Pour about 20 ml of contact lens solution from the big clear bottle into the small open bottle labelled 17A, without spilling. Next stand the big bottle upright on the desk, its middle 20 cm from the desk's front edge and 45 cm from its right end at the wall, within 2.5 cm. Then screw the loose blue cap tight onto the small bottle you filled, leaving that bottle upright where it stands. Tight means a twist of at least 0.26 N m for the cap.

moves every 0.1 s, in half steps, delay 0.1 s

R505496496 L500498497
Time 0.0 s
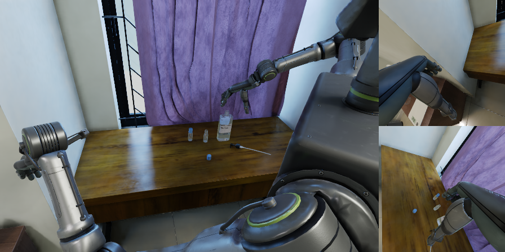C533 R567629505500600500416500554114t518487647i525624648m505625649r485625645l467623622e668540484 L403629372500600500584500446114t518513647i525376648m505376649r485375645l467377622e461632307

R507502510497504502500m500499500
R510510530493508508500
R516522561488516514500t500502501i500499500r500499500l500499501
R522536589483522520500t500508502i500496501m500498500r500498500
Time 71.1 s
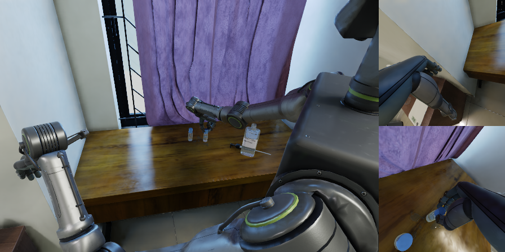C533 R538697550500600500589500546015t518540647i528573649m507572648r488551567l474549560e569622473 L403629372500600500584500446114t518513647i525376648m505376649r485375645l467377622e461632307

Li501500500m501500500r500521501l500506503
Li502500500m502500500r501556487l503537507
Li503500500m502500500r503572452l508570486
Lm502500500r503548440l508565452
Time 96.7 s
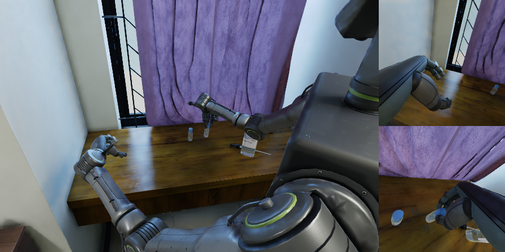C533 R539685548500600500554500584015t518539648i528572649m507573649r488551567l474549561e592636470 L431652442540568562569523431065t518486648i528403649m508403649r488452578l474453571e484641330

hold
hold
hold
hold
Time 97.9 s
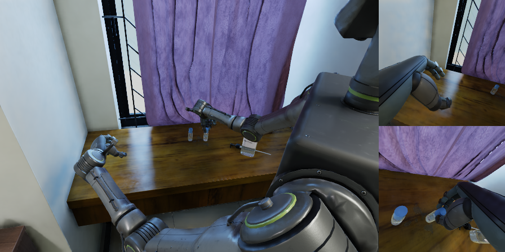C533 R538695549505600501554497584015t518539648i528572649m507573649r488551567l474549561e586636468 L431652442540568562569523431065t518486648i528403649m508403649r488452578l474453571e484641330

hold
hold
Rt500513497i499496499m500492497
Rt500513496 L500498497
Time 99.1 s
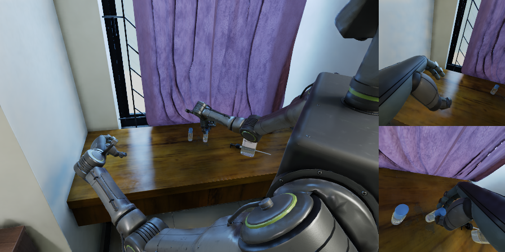C533 R538697549505600501554496584019t518536648i528573649m507574649r488551567l474549561e586637467 L431652442540568562569523431065t518486648i528403649m508403649r488452578l474453571e484641330

Rt500498500i500503500m500502500
Rt500494500i500507500m500506500r500499502l500499502
Rt500493500i500508500m500507500r500497504l500499504
Rt500495500i500505500r500496505
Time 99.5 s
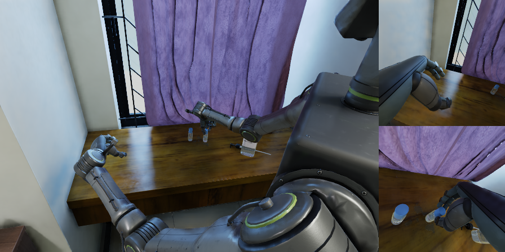C533 R538697549505600501554496584028t518532648i528579649m507579649r488551568l474549562e586637467 L431652442540568562569523431065t518486648i528403649m508403649r488452578l474453571e484641330

Rr500498507l501498506
Rl501499504
Rr500500503l500501503
R500482497r500500503l501500502
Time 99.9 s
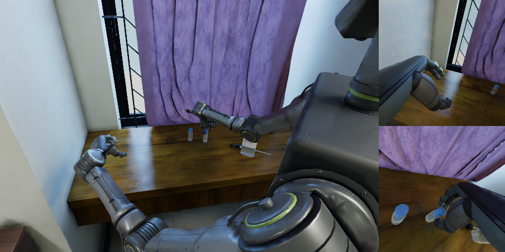C533 R538697549505600501554496584035t518529648i528582649m507582649r488548575l474547568e586637467 L431652442540568562569523431065t518486648i528403649m508403649r488452578l474453571e484641330

R500464497
R502440493r500500502l500499501
R506422485t500499500i500501500m500501500l500499501
R508412471t500497500i500504500m500503500
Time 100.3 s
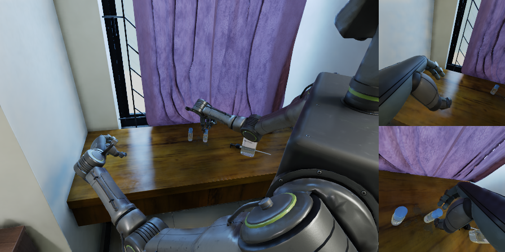C533 R538692549505600502554496584035t518529648i528582649m507582649r488547578l474547570e587636468 L431652442540568562569523431065t518486648i528403649m508403649r488452578l474453571e484641330

R510410457t500499500i500501500m500501500l501500501
R513414448t500497500i500503500m500503500
R514418445t500499500i500501500m500501500
R511430452t500496500i500504500m500504500
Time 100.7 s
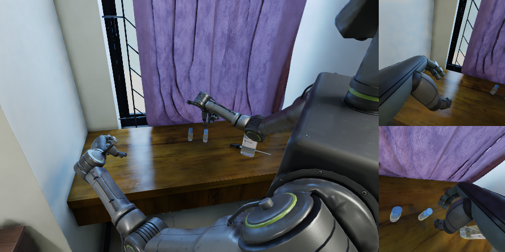C533 R539678543504600502554496584041t517526648i528585649m508585649r488547578l475546571e592637468 L431652442540568562569523431065t518486648i528403649m508403649r488452578l474453571e484641330

R511446462t501493500i500506500m500506500
R508466474i500506500m500506500
Rt500496500
hold
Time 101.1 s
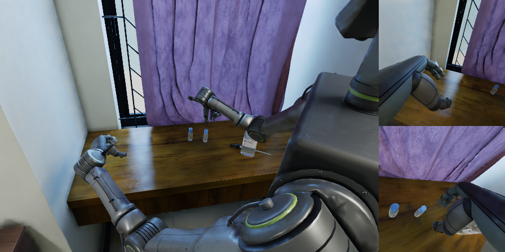C533 R541670537504600502554496584053t518520648i528591649m508592649r488547578l475547571e595638468 L431652442540568562569523431065t518486648i528403649m508403649r488452578l474453571e484641330

hold
hold
hold
R500496497
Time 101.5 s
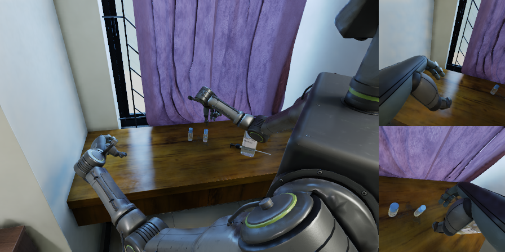C533 R541670537505600501554496584055t518519648i528592649m508592649r488547578l475547571e595638468 L431652442540568562569523431065t518486648i528403649m508403649r488452578l474453571e484641330

hold
hold
hold
hold
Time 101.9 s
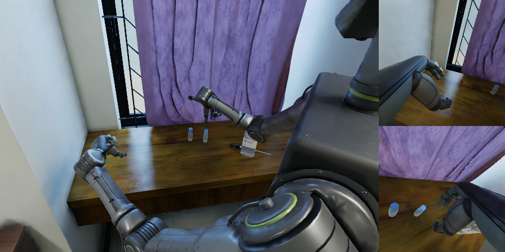C533 R541670537505600501554496584055t518519648i528592649m508592649r488547578l475547571e595638469 L431652442540568562569523431065t518486648i528403649m508403649r488452578l474453571e484641330

hold
hold
hold
hold
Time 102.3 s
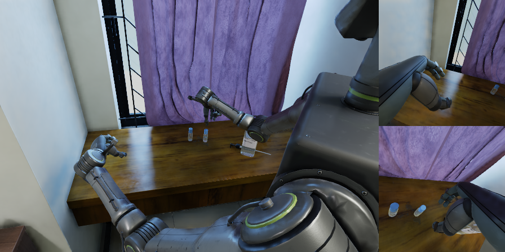C533 R541670537505600501554496584055t518519648i528592649m508592649r488547578l475547571e595638469 L431652442540568562569523431065t518486648i528403649m508403649r488452578l474453571e484641330

hold
hold
hold
hold
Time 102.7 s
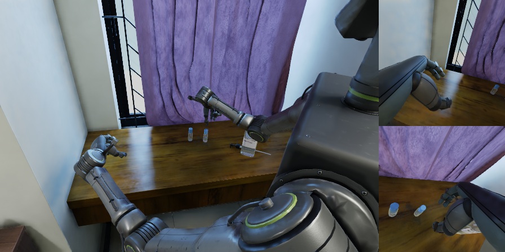C533 R541670537505600501554496584055t518519648i528592649m508592649r488547578l475547571e595638469 L431652442540568562569523431065t518486648i528403649m508403649r488452578l474453571e484641330

done
